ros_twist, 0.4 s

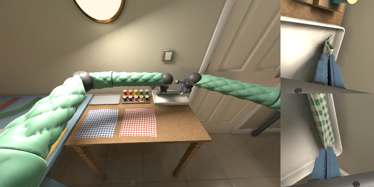R 813 -387 78, 57 -1 -82, 82 -1 57, 2. L 815 -203 78, 57 -1 -82, 82 -1 57, 2. Base. Camera 151 -9 533, 81 -3 -58, -4 -100 0

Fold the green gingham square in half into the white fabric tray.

right_twist: {linear: {x: -0.045, y: -0.001, z: -0.043}, angular: {x: 0.00, y: -0.01, z: 0.00}}
right_gripper: {position: 0.002}
left_twist: {linear: {x: -0.045, y: 0.001, z: -0.044}, angular: {x: 0.00, y: -0.02, z: 0.00}}
left_gripper: {position: 0.000}
cmd_vel: {linear: {x: 0.000, y: 0.000}, angular: {z: 0.000}}
